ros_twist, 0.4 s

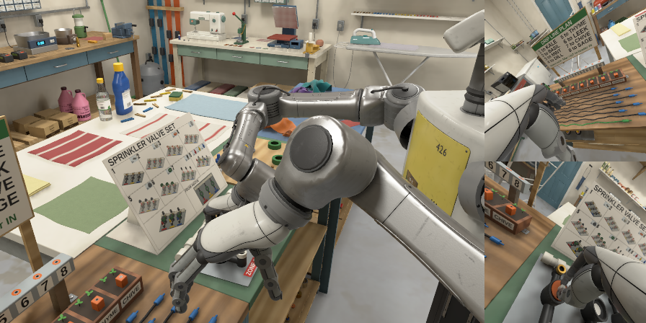R 587 -106 915, 0 0 -100, 83 -55 0, 0, tips 17 40 134, 17 63 135, 7 49 68, -11 47 60. L 560 335 1178, 0 0 -100, -100 0 0, 104, tips 9 10 133, 25 -112 135, 7 -113 135, -11 -113 131. Base. Camera 560 716 1567, -4 -89 -46, -100 4 1

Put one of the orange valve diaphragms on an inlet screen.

right_twist: {linear: {x: 0.000, y: 0.002, z: -0.007}, angular: {x: 0.00, y: 0.00, z: 0.00}}
right_gripper: {position: 0.001}
right_thumb: {thumb_x: 0.000, thumb_y: 0.000, thumb_z: 0.000}
right_index: {index_x: 0.000, index_y: 0.000, index_z: 0.000}
right_middle: {middle_x: 0.000, middle_y: 0.000, middle_z: 0.000}
right_ring: {ring_x: 0.000, ring_y: 0.000, ring_z: 0.000}
left_twist: {linear: {x: 0.000, y: 0.000, z: 0.000}, angular: {x: 0.00, y: 0.00, z: 0.00}}
left_gripper: {position: 0.104}
left_thumb: {thumb_x: 0.000, thumb_y: 0.000, thumb_z: 0.000}
left_index: {index_x: 0.000, index_y: 0.000, index_z: 0.000}
left_middle: {middle_x: 0.000, middle_y: 0.000, middle_z: 0.000}
left_ring: {ring_x: 0.000, ring_y: 0.000, ring_z: 0.000}
cmd_vel: {linear: {x: 0.000, y: 0.000}, angular: {z: 0.000}}
